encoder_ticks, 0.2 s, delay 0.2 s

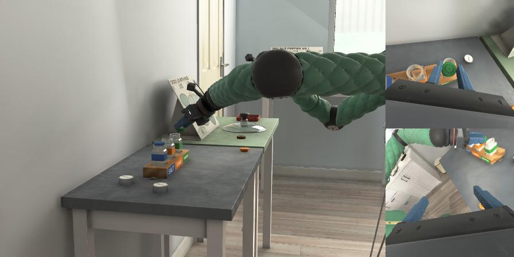R joints 49 39 -36 120 -76 73 -4, 650 -46 1006, -9 87 -49, 91 -13 -39, 110. L joints 96 58 -105 117 -143 44 67, 847 236 896, 78 -24 -57, -30 -95 0, 34. Torso joints 546. Camera 113 1831 1188, 39 -90 -17, -92 -40 -1
2608,2495,1641,3408,1187,2874,1998,110,3137,2709,848,3374,419,2551,2815,34,546

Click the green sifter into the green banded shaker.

2609,2494,1641,3408,1187,2874,1998,110,3136,2707,849,3374,417,2553,2817,24,546
